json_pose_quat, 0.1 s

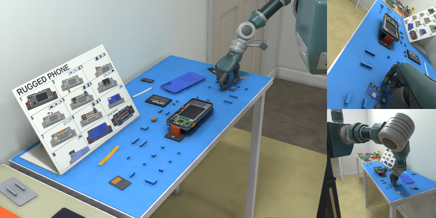R 279 -321 7, 1 1 -100, 69 72 1, 26, tips 16 17 107, 17 74 108, 6 44 75, -10 40 66, -21 39 60. Base. Camera 423 1212 799, 6 -86 -50, -100 -6 -3
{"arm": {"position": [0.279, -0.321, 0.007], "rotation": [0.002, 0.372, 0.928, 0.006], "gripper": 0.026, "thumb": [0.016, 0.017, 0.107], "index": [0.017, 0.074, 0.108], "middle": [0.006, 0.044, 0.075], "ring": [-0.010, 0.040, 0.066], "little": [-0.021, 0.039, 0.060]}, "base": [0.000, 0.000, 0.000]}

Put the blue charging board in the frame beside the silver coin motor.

{"arm": {"position": [0.278, -0.321, 0.008], "gripper": 0.016, "thumb": [0.017, 0.028, 0.104], "index": [0.018, 0.066, 0.105], "middle": [0.006, 0.044, 0.072], "ring": [-0.010, 0.040, 0.064], "little": [-0.021, 0.040, 0.058]}}
